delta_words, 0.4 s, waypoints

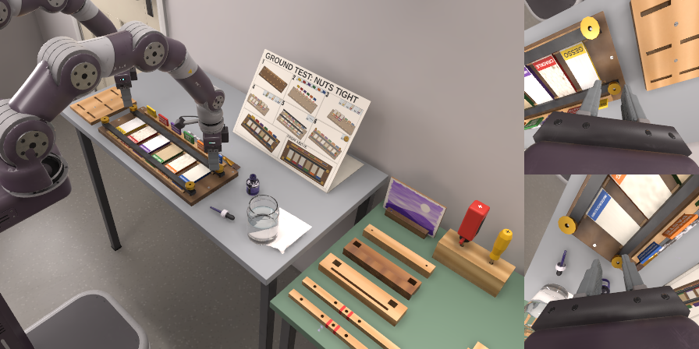R -123 917 1055, 0 100 0, -11 0 99, 37. L -442 916 1368, 0 100 1, -27 0 96, 37. Base. Camera 1828, 1 68 74, 100 -2 0

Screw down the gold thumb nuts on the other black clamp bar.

R left 16 up 4 near 16 ccw 50 L left 16 up 4 near 16 ccw 50
